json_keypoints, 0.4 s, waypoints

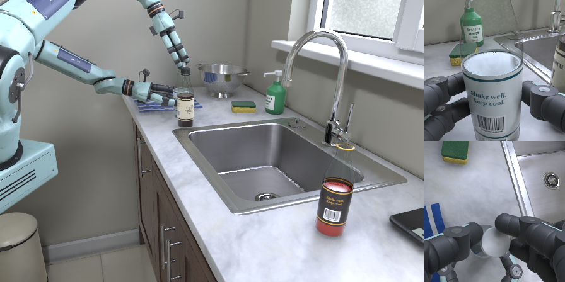R 787 -345 1114, 2 -50 -87, -94 -31 16, 20, tips 0 -24 176, 15 10 173, -15 27 178. L 782 -336 967, 30 -93 -23, -95 -31 0, 49, tips 0 37 176, 15 -35 177, -15 -35 178. Camera -421 -767 1335, 90 22 -39, 25 -97 3
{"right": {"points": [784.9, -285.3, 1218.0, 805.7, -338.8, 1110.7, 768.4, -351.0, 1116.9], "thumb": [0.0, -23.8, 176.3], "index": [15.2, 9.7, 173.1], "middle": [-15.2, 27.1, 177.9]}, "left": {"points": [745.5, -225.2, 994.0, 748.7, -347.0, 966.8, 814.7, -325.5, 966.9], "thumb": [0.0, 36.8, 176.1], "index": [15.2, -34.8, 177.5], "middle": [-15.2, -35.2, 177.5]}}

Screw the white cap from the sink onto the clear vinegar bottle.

{"right": {"points": [777.8, -286.6, 1220.7, 812.6, -334.3, 1112.5, 761.4, -357.2, 1120.9], "thumb": [0.0, -30.9, 176.3], "index": [15.2, 25.5, 177.3], "middle": [-15.2, 33.1, 178.0]}, "left": {"points": [745.0, -225.6, 993.6, 755.5, -345.1, 966.5, 806.8, -328.5, 966.4], "thumb": [0.0, 23.7, 173.0], "index": [15.2, -26.5, 175.5], "middle": [-15.2, -26.9, 175.7]}}
